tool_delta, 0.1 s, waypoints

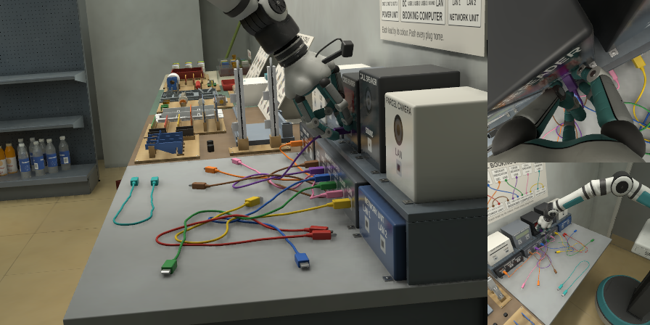R 167 230 1244, 54 84 4, -84 54 -6, 41, tips 0 28 100, 20 -6 148, 16 23 149, -16 25 150, -19 -5 149. Base. Camera 379, -2 23 97, 100 7 0

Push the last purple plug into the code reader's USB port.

R501498501501500500502t500500500i501500500m502500500r494496500l497503501 B500499500
